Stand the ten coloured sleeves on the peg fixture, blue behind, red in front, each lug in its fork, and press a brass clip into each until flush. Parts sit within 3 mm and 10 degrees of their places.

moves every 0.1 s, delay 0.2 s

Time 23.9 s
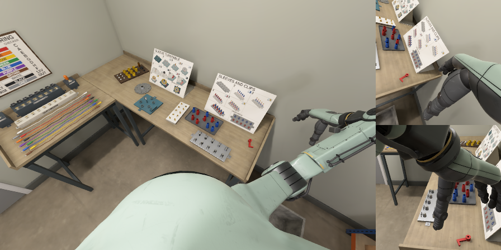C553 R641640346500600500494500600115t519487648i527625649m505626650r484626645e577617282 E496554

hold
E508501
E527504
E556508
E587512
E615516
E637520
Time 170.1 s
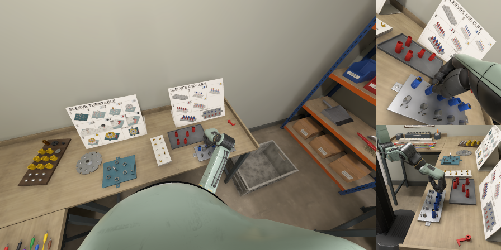C551 R533700371499600505479494598000t520548649i531566650m508565650r487550575e507662265 E483552

hold
R500500500500500501500
hold
hold
Ri500501500m500501500
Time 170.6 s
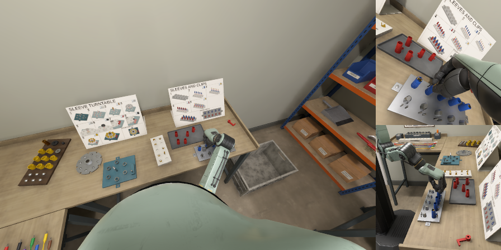C551 R533700371498600505479494598000t520548649i531568650m508566650r487550575e507662265 E483552

hold
hold
Ri500501500m500501500
hold
hold
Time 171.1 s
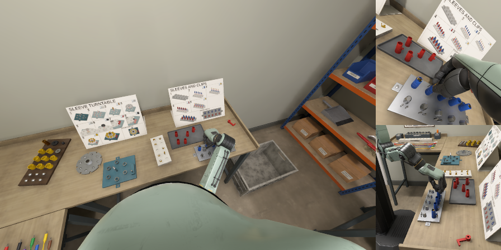C551 R533700371498600505479494598001t520548649i531569650m508568650r487550575e507662265 E483552

Ri500501500m500501500
hold
hold
Ri500501500m500501500
hold
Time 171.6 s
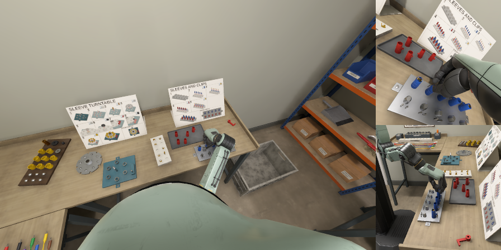C551 R533700371498600505479494598002t520549649i531570650m508569650r487550575e507662265 E483552

R500500500500500499500
Ri500501500m500501500
R499500499
R500499499
R500498499i500501500m500501500
R500495500
R500492501501500500500
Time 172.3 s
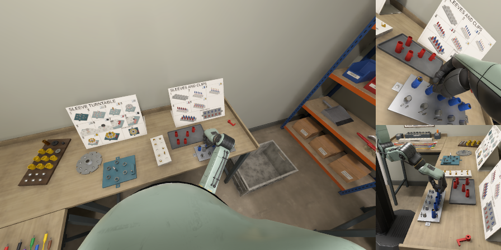C551 R533700371499600505479494598003t520549649i531571650m508570650r487550575e507662264 E483552

R499492503503500501500i500501500m500501500
R499496505505500501500
R499500506505500501500
R499504504504500501500i500501500m500501500
R499506502
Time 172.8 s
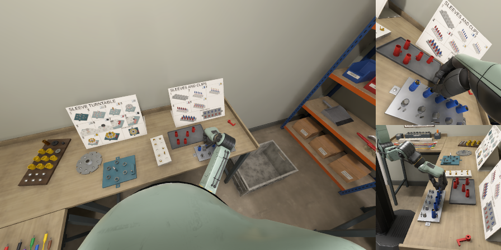C551 R533697372498599510479490597004t520549649i531573650m508571650r487550575e507662264 E483552

R500506501
R500505500i500501500m500501500
R500504500
hold
Ri500501500m500501500
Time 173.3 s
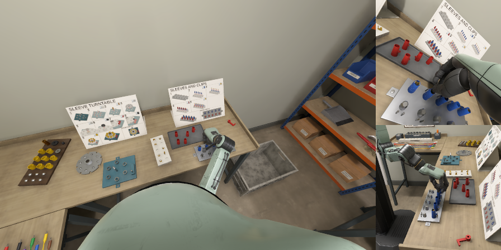C551 R532700373497599513479487597005t520549649i531574650m508572650r487550575e506662263 E483552

hold
hold
R498494500i500501500m500501500
R494487501
R481486504499500500500
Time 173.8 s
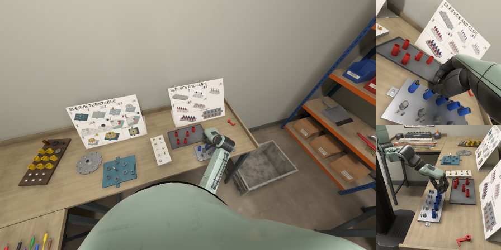C551 R532700374497599513479486597006t520549649i531575650m509574650r487550575e506663263 E483552

R468490505498501499500m500501500
R460495505498501499500
R460500504498501500500
R469502503m500501500
R480502502
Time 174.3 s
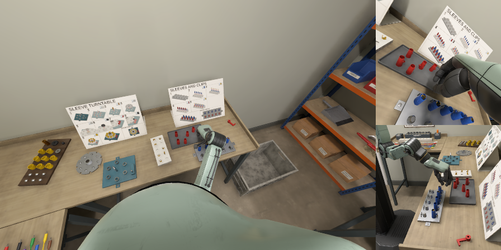C551 R518695376498599510480489597007t520549649i531576650m509575650r487550575e502663262 E483552

R490501501
hold
hold
hold
Rt500496500r500499502
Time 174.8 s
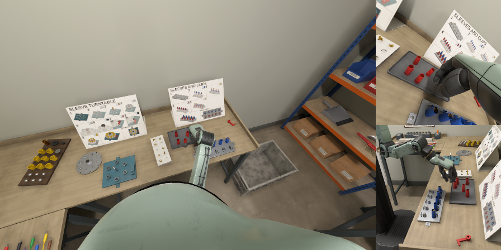C551 R510695376498599510480490598008t520549649i531576650m509576650r487550575e501663262 E483552

Rt500494500i500499500m500499500r500499504
Rt500492500i500503500m500502500
Rt500490500i500506500m500506500r500500503
Rt500489500i500510500m500509500
Rt500489500i500511500m500511500
Rt500489500i500511500m500511500
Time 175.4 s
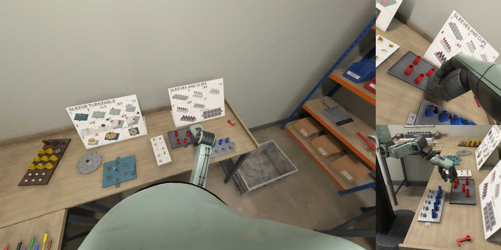C551 R510695376498599510480490598018t520541649i531578650m509578650r487549579e501663262 E483552

Rt500489500i500511500m500511500
Rt500488500i500511500m500511500
Rt500488500i500511500m500511500
Rt500488500i500511500m500511500
Rt500489500i500511500m500511500
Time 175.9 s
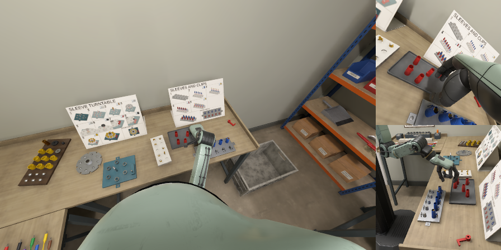C551 R510695376498599510480490598057t519522649i531598650m509597650r487549579e501663262 E483552

Rt500489500i500511500m500511500
R496500501t500508500i500495500m499494500
R488499502499500500500t500512500i500490500m499489500
R476498505497500500500t500511499i500491499m500489499
R463497508496500500500t500507499i500494499m500492499
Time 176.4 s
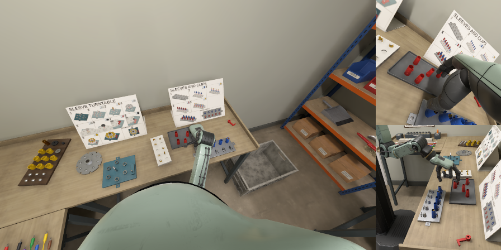C551 R509695377498599510480490598081t519509649i531610651m508609651r487549579e501663262 E483552

R451496509496500500500t500507500i500493500m500492500
R443495510496500500500t500508500i500490500m500490500
R438495510496501500500t500508500i500489500m500489500
R436497509497501500500t500509500i500489500m500489500
R436499508499502500500t500509500i500489500m500489500
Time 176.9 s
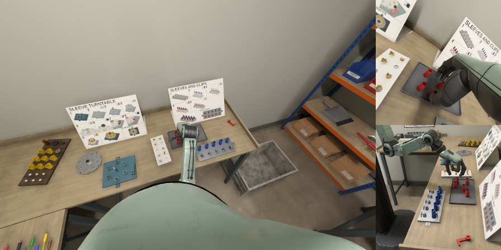C551 R488693380498600503481497598048t519526649i531594650m508592650r487549579e497662268 E483552

R436502507500503500500t500508500i500489500m500489500
R441508505500503500500t500502500i500490500m500495500
R451517502500503500500t500502500i500495500m500496500
R466523500t500500499i499500500
R483523499501500500500t500502499i500500499m500498499r500500498
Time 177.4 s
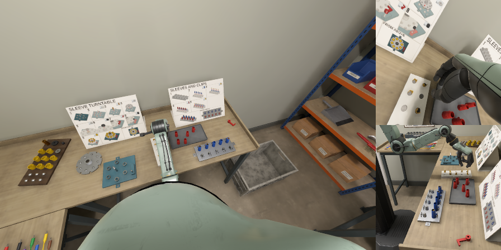C551 R453694385500600500485500599020t519537649i531577650m508575650r487549579e487659276 E483552

R495517499501500500500t500501500i500498500m500499500r500500501
R500508499i500498500m500499499r500500499
R501502500i500499500m500499500r500500499
Rt500499500m500501500r500500501
Rt500501500i500499500m500500501r500500501
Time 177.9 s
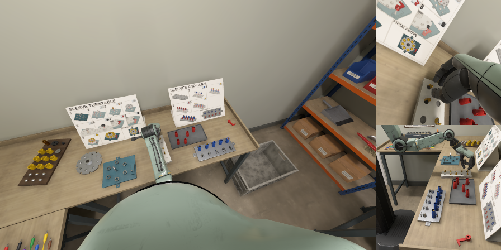C551 R443704385500600500487500599016t520538648i531574650m508573650r487549579e483659276 E483552

R498501501m500499500r500500499
R493502503m500499500r500500497
R492504504m500501500r500500501
R495510502m500501500
R499513501
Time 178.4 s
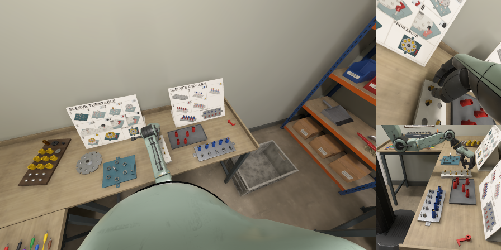C551 R441705386500600500487500599014t520539648i531573650m508573650r487549577e483658277 E483552

R501513500
R501509500
hold
hold
Rm500499500
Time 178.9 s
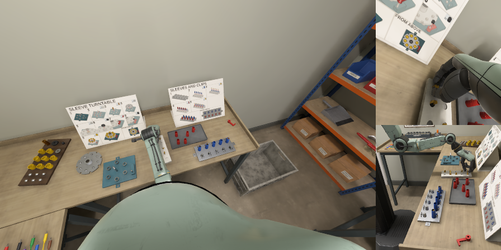C551 R441711386500600500487500599015t520539648i531573650m508573650r487549580e482658277 E483552

Rt500504500i500496500m500495500
hold
Rt500504500i500496500m500495500
R500501501t500504500i500495500m500495500
Rt500504500m500495500
Rt500504500i500495500m500495500
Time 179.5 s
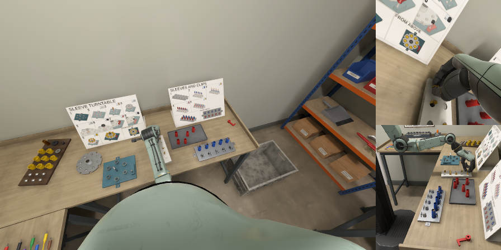C551 R441710386500600500487500599006t520543648i531569650m508568650r487549580e482658277 E483552

Rt500504500i500495500
Rt500505500
Rt500503499i500499499m500499499r500500499
R500499500t500504498i499500499m500498499r500500497
R500491500t500506498i499497499m500496499r500500496
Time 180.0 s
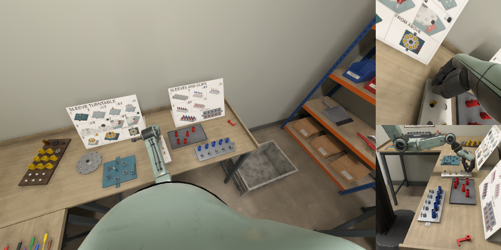C551 R441710386500600500487500599000t520546649i531563650m508563650r487549580e482658278 E483552

R502480501
R509467502t500505499r500500497
R520458503501500500500
R537460502500499500500
R552467500499497499500r500501498
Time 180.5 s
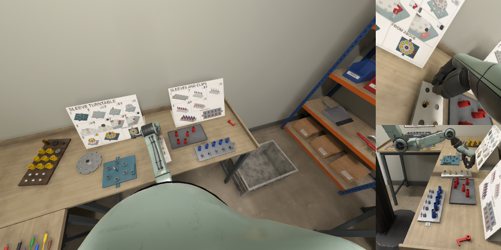C551 R444699387500600501487499599000t520547649i531563650m508562650r487549575e483658278 E483552

R561478498499496498500
R566487495500496497500
R567495493500497496500
R566499492501497496500
R565503491501496495500
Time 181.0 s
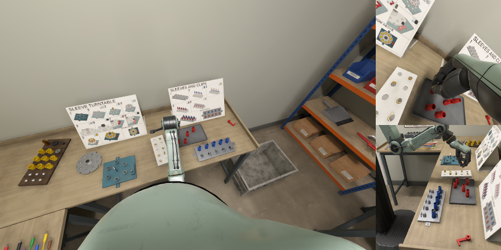C551 R478686385504600502481499598000t520547649i531563650m508562650r487550573e493660275 E483552

R566504491502497494500
R565506490503497493500
R564507488504497491500
R564508488504497490500
R562510487504497489500
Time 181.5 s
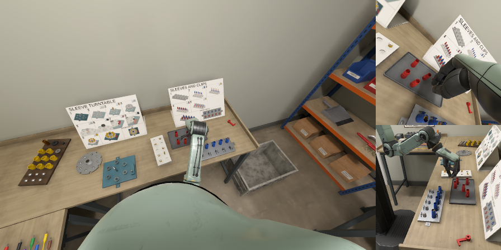C551 R511688380513599507475497597000t520547649i531563650m508562650r487550573e500661270 E483552

R556512488505498488500
R546513490504498489500
R530515493502499492500
R514516497501500495500
R504511499
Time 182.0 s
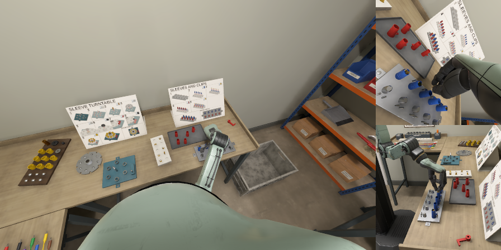C551 R541694374530594515469494595000t520547649i531563650m508562650r487550573e504663263 E483552

hold
hold
hold
hold
R499500501502504500500
R499500501503507501500t501505499i500498500r500500501
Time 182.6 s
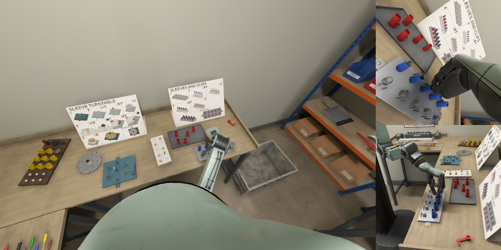C551 R544697374533593516469495595000t520547649i531563650m508562650r487550573e504663261 E483552

R500502500502505501500
R500503500t501504499
R500505500i499498499
R500504501t500504499r500500501
R498502500
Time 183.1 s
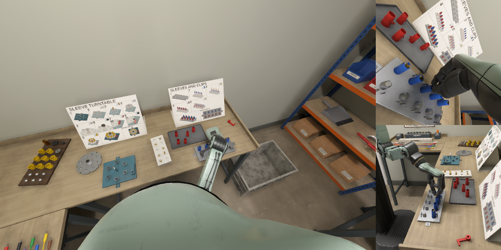C551 R544698374533593516476492597000t520547649i531563651m508562650r487550574e503663260 E483552

R497501500500500501500
R500500501498500507500
R504499502496500514500
R506499503495500517500
R507500502494500517500
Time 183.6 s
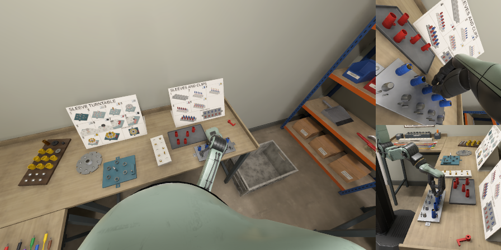C551 R543700375529594515476492597000t520547649i531563651m508562650r487550575e504663261 E483552

R506501501495500514500
R505501501497500510500
R503501501498500507500
R503500501498500505500
R502500500
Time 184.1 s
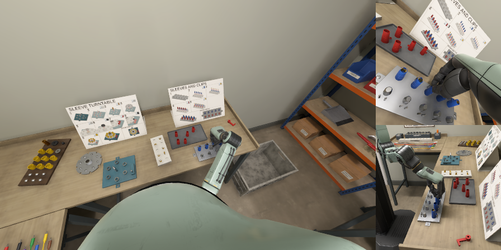C551 R545700375503600507478494597000t520547649i531563651m508562650r487550575e511660270 E483552

hold
hold
hold
R500500500
hold
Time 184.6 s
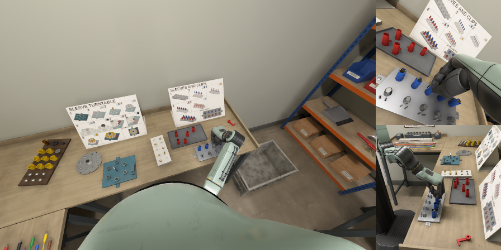C551 R545700375498600505478494597000t520547649i531563650m508562650r487550575e513659272 E483552

hold
R500499500t500501500i500501500m500501500
Rt500501500
Rt500501500
Ri500501500m500501500
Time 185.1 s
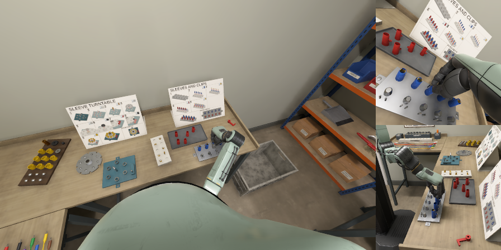C551 R545700375498600505478495597000t520546649i531563651m508562650r487550575e513659272 E483552

hold
R500500500i500501500
hold
hold
hold
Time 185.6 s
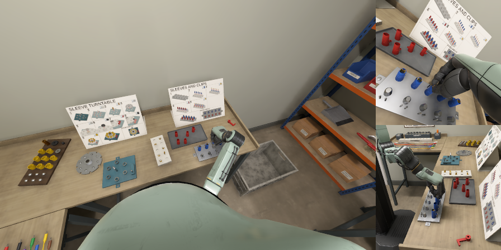C551 R545700375498600505478495597000t520547650i531566651m508564651r487550575e513659272 E483552

Ri500501500m500501500
hold
hold
Ri500501500m500501500
hold
Ri500501500
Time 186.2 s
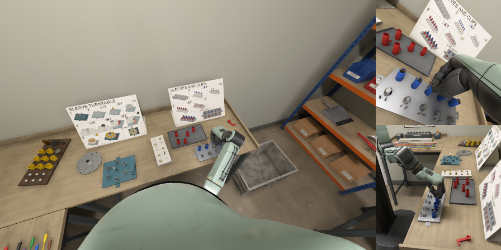C551 R545700375498600505478495597000t520547649i531567651m508565651r487550575e513659272 E483552

Ri500501500m500501500
hold
Ri500501500
Rm500501500
Ri500501500
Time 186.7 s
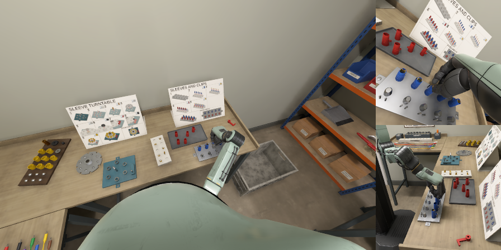C551 R545700375498600505478495597001t520547649i531568651m508566651r487550575e513659272 E483552

hold
Rt500499500i500501500m500501500
hold
R500501499i500501500
Rm500501500
R500500499i500501500
R500498499
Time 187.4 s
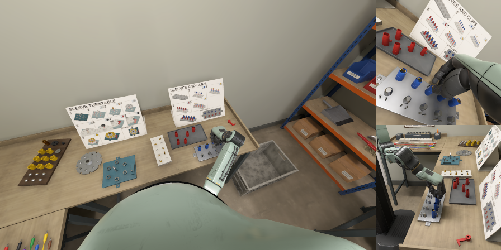C551 R545700375498600505478495597003t520546649i531570651m508568651r487550575e513659272 E483552

R500497500i500501500m500501500
R500494501501500500500
R499492502502500500500i500501500
R499494504504500501500m500501500
R499498505505500501500i500501500
